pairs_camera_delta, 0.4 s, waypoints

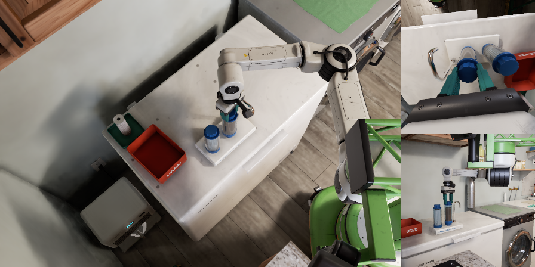R 104 -74 1267, 6 39 92, -67 70 -25, 41. Base. Camera 2204, -7 -39 -92

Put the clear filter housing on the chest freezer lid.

position x=-9 y=-50 z=-119 rotation rx=+1.7 ry=+10.4 rz=+24.5 grip=-39 | base forward=+0 left=+0 turn_left=+0.0
